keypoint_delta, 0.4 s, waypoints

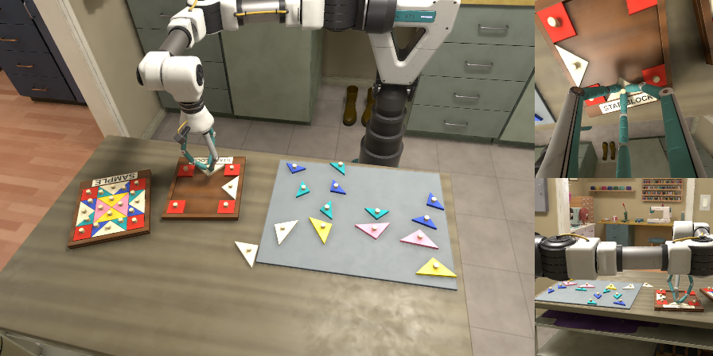R -216 728 727, 0 100 0, -65 0 76, 7, tips 0 -12 199, 8 4 198, -8 4 198. Base. Camera 758, -5 73 68, 100 7 0

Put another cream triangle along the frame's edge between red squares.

R501501500496499504502499497t500499500i500500500m500500500 B500500500
